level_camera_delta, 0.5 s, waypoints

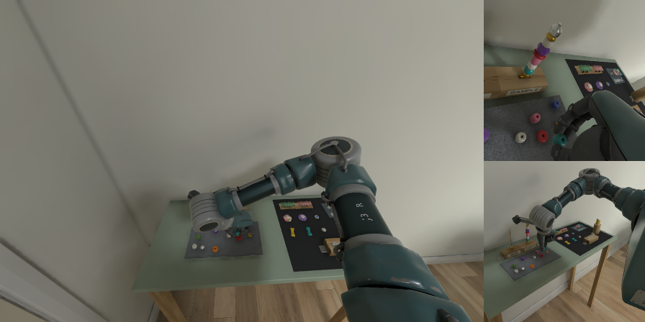R -19 500 343, 1 100 0, 72 0 69, 11, tips 16 34 124, 24 60 125, 6 60 125, -10 42 59, -22 41 54. Base. Camera 573, 0 53 85, 100 0 0

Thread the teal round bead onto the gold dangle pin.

R443427569500494500489t501507498i499498499m500497498r500500500l500500500 B500500500
